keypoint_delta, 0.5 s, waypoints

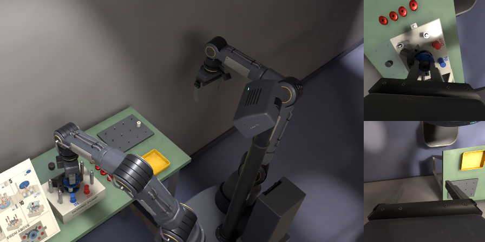R 253 1223 1399, 0 100 0, -74 0 -67, 110. L -232 1356 1019, 1 100 0, 32 0 -95, 28. Base. Camera 1479, 9 71 70, 99 -12 0

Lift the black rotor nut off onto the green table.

R500500500500500500500501500 L499496500503500543494500455 B500500500
